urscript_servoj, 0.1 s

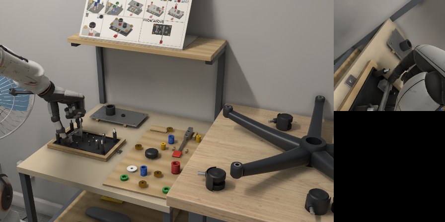R joints -23 -2 122 -55 43 35, 561 113 54, -1 -28 -96, 100 4 -2, 48, tips 21 18 176, 21 111 178, 9 64 89, -14 61 80, -31 59 72. Torso joints 342. Base. Camera -494 -786 785, 81 39 -44, 43 -90 1
servoj([-0.4045, -0.0299, 2.1300, -0.9594, 0.7531, 0.6087])
rq_move(166)
set_thumb([0.021, 0.018, 0.176])
set_index([0.021, 0.111, 0.178])
set_middle([0.009, 0.064, 0.089])
set_ring([-0.014, 0.061, 0.080])
set_little([-0.031, 0.059, 0.072])
set_torso([0.342])
set_base([0.000, 0.000, 0.0000])

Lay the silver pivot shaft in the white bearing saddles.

servoj([-0.4042, -0.0288, 2.1289, -0.9572, 0.7542, 0.6052])
rq_move(194)
set_thumb([0.022, 0.027, 0.176])
set_index([0.022, 0.102, 0.177])
set_ring([-0.015, 0.061, 0.080])
set_little([-0.030, 0.059, 0.073])
